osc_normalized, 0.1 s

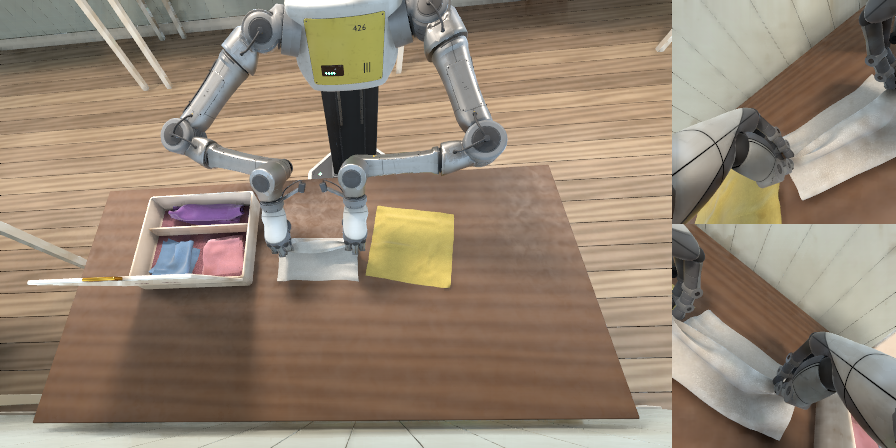R 603 -210 71, 0 0 -100, 100 0 0, 0, tips 18 49 132, 25 58 135, 7 60 135, -11 54 131. L 602 -14 64, 0 0 -100, -100 0 0, 0, tips 18 -48 132, 25 -62 135, 6 -61 134, -11 -57 131. Base. Camera 997 13 999, -44 -7 -89, 1 100 -9

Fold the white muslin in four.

[0.030, -0.001, -0.021, -0.003, 0.020, 0.000, 1.00, 0.000, 0.000, 0.000, 0.000, 0.000, 0.000, 0.000, 0.000, 0.000, 0.000, 0.000, 0.000, 0.024, -0.001, -0.021, 0.002, 0.017, 0.001, 1.00, 0.000, 0.000, 0.000, 0.000, 0.000, 0.000, 0.000, 0.000, 0.000, 0.000, 0.000, 0.000, 0.000, 0.000, 0.000]
